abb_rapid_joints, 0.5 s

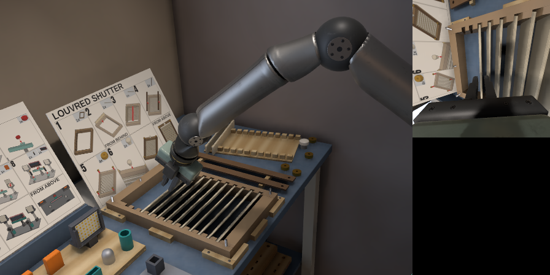R joints -12 46 6 82 -35 26 130, 739 145 873, 51 -6 -86, -86 -6 -51, 14. Torso joints 474. Base. Camera 118 818 1459, 52 -72 -45, -83 -55 -8
MoveAbsJ [-11.5,46.5,5.5,82.3,-34.8,25.8,129.9], vmax, fine, tool0;
g_MoveTo 13.7;
Set_torso [473.7];
Set_base [0.0,0.0,0.0];

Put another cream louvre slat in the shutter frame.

MoveAbsJ [4.8,51.4,16.8,69.1,-26.4,46.8,100.0], vmax, fine, tool0;
g_MoveTo 16.7;
